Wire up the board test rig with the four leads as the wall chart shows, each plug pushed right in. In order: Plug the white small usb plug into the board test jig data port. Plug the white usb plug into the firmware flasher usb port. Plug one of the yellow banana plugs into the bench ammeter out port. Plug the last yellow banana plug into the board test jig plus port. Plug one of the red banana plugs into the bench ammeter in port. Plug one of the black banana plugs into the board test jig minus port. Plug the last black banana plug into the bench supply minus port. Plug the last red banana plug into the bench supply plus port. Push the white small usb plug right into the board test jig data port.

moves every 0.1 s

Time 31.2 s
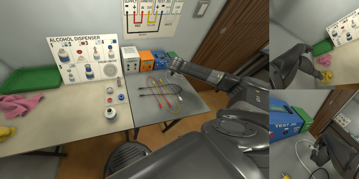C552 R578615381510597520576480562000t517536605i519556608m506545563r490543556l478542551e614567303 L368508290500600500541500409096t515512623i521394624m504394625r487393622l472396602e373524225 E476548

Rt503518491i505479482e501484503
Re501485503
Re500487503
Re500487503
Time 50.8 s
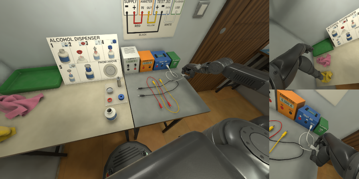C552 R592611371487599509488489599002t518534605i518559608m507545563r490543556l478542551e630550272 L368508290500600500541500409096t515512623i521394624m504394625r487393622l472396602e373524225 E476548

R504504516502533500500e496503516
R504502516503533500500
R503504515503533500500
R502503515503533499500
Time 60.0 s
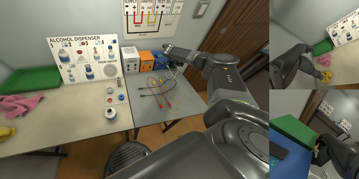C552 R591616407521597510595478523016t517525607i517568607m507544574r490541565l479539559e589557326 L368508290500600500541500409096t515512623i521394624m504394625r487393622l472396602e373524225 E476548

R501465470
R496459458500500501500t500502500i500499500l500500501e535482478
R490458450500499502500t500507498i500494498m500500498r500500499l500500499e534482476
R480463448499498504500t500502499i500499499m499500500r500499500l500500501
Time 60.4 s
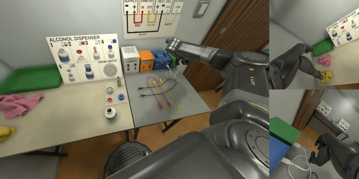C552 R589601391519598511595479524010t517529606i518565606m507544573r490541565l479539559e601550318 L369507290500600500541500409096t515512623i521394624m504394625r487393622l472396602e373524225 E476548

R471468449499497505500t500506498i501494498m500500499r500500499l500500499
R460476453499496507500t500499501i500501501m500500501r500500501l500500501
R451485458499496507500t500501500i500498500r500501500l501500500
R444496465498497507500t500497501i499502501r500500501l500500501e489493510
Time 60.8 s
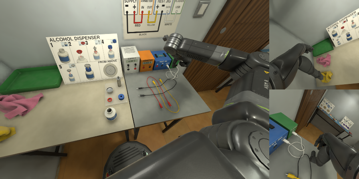C552 R573593373510599512595487529009t517530606i518564607m506544574r490541566l479539559e607548313 L369507290500600500541500409096t515512623i521394624m504394625r487393622l472396602e373524225 E476548

R440508473498497507500i500502501m500500501e479494518
R440519481498497507500e473497522
R443531487498497507500
R451541492498497506500
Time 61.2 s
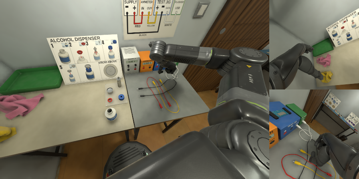C552 R550603367501599510594496532012t517528606i518566608m506544574r490540566l478539560e598548321 L368508290500600500541500409096t515512623i521394624m504394625r487393622l472396602e373524225 E476548

R463548496499497505500
R476545498499498504500
R488535499
R496521499
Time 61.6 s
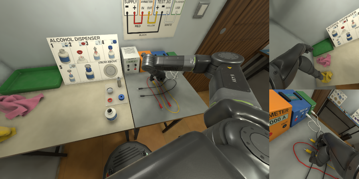C552 R541618366497600509594500535012t517528606i518566608m506544574r490540566l478539560e590555326 L368508290500600500541500409096t515512623i521394624m504394625r487393622l472396602e373524225 E476548

R500509499
R501502499
hold
hold
hold
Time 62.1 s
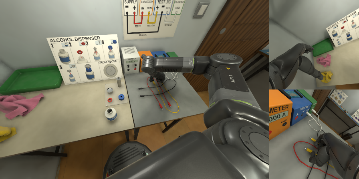C552 R541620366497600509594500535012t517528606i518566608m506544574r490540566l478539560e590556326 L368508290500600500541500409096t515512623i521394624m504394625r487393622l472396602e373524225 E476548

R500505499501499500500
R500511499
R500516499501499500500e498503501
R501515499
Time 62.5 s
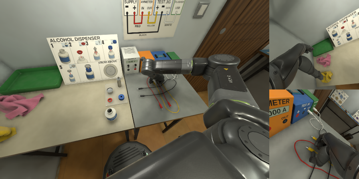C552 R541625366497599510593500536012t517528606i518566608m506544574r490540566l478539560e589557326 L368508290500600500541500409096t515512623i521394624m504394625r487393622l472396602e373524225 E476548

R500513499
R500510499
R500506500
R501503500
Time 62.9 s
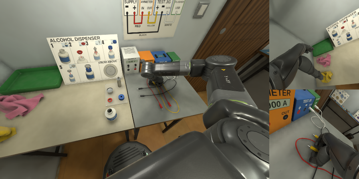C552 R541629366497599510593500536012t517528606i518566608m506544574r490540566l478539560e589558326 L368508290500600500541500409096t515512623i521394624m504394625r487393622l472396602e373524225 E476548

R501501499
hold
hold
Rt500505500i500495500
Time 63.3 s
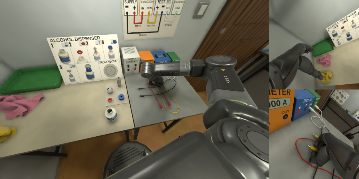C552 R541629366497599510593500536012t517528606i518566608m506544574r490540566l478539560e589559326 L368508290500600500541500409096t515512623i521394624m504394625r487393622l472396602e373524225 E476548

hold
Ri500495500
Ri500495500
Rt500501500i500495500
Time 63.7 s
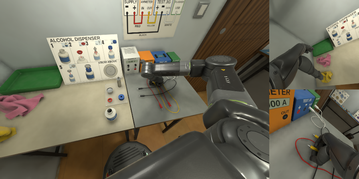C552 R541629366497599510593500536004t517533606i518561608m506544574r490540566l478539560e589559326 L368508290500600500541500409096t515512623i521394624m504394625r487393622l472396602e373524225 E476548

Rt500501500i500495500
Rt500503500i501495500
Rt500502500i501495500
Rt501503498i501495497m500500499r500500499l501500499
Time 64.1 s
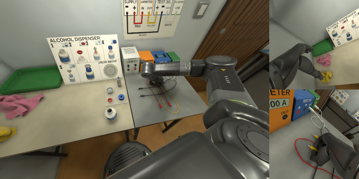C552 R541629366497599510593500536001t517534607i519558609m506544574r490540566l478539560e589559326 L368508290500600500541500409096t515512623i521394624m504394625r487393622l472396602e373524225 E476548

Rt502512493i503487492m500500497r500500497l501501498
Rt503520487i504481486l501500497
Rt503521487i505480486m500500497r500500497l501500497
Rm500500497r500500497
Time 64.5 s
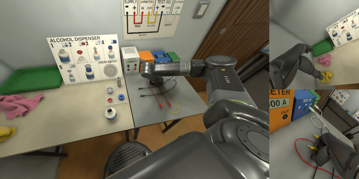C552 R541629366497599510593500536000t518536605i519556607m507544571r490540563l479539556e589559326 L368508290500600500541500409096t515512623i521394624m504394625r487393622l472396602e373524225 E476548

Rm500500497r500500497l500500498
Rm500500497r500500497l500500498
R500493499t503520488m500500497r500500497l500500498
R501483500
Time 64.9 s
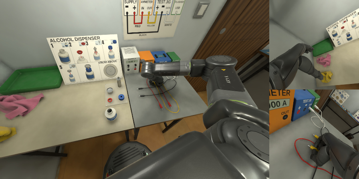C552 R541628366497599510593500536000t518536605i519556607m507544567r490540559l479539554e589558326 L368508290500600500541500409096t515512623i521394624m504394625r487393622l472396602e373524225 E476548

R501468504500502500500m500500497r500501498l500501498
R501459510500505500500
R499470521500511500500
R497490530500514500500m500501498r499501499l500501499e477496512
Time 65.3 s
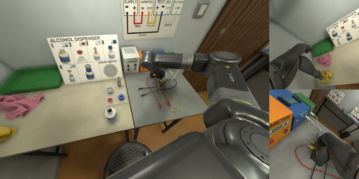C552 R541616372497599510596500527000t518537605i519556607m507544564r490541558l479540552e588555327 L368508290500600500541500409096t515512623i521394624m504394625r487393622l472396602e373524225 E476548

R496506528500511500500
R497510520500506500500
R499507509r500501499l500501499
R500502502
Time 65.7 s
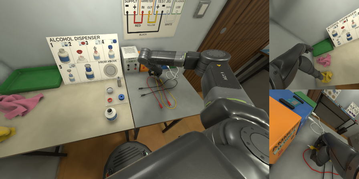C552 R540619378498600509598500519000t518537605i519556607m507545563r490542556l478542551e581555329 L369508290500600500541500409096t515512623i521394624m504394625r487393622l472396602e373524225 E476548

hold
hold
hold
hold
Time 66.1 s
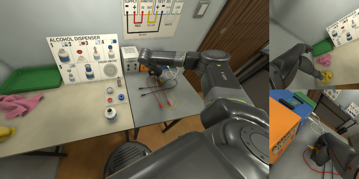C552 R540619378498599510598500519000t518537605i519556607m507545563r490542556l478542551e581555330 L369508290500600500541500409096t515512623i521394624m504394625r487393622l472396602e373524225 E476548

R499499507
R497499514
R495498521
R494498524
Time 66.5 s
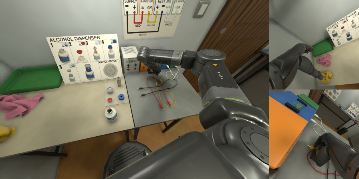C552 R538619384498600510598500519000t518537605i519556607m507545563r490542556l478542551e578555331 L369508290500600500541500409096t515512623i521394624m504394625r487393622l472396602e373524225 E476548

R495498523
R496499518
R498499512
R499499508
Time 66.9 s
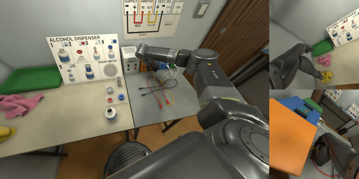C552 R537619391498600510598500519000t518537605i519556607m507545563r490542556l478542551e572556333 L369508290500600500541500409096t515512623i521394624m504394625r487393622l472396602e373524225 E476548

R499499505
R500499504501500500500
R500499503
R500499503
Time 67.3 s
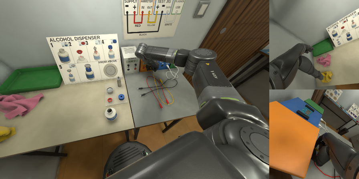C552 R536619393498599510598500519000t518536605i519556607m507545563r490542556l478542551e571556333 L369508290500600500541500409096t515512623i521394624m504394625r487393622l472396602e373524225 E476548

hold
hold
hold
R499499501
R498499503
